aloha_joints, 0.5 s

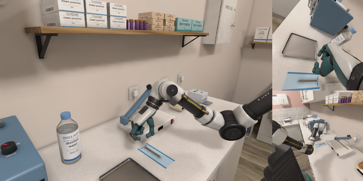R joints 26 18 100 39 -92 -14, 531 -260 1024, -6 10 -99, 90 44 0, 13, tips 17 26 106, 18 66 107, 6 43 74, -10 40 66, -21 39 59. Torso joints 458. Camera 557 311 1429, 1 -95 -32, -100 -1 1
[0.455, 0.320, 1.742, 0.673, -1.608, -0.247, 0.13, 0.017, 0.026, 0.106, 0.018, 0.066, 0.107, 0.006, 0.043, 0.074, -0.010, 0.040, 0.066, -0.021, 0.039, 0.059, 0.458]

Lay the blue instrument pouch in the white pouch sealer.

[0.248, 0.498, 1.718, 0.884, -1.403, -0.400, 0.14, 0.017, 0.027, 0.106, 0.017, 0.067, 0.107, 0.006, 0.043, 0.074, -0.010, 0.040, 0.066, -0.021, 0.039, 0.060, 0.458]
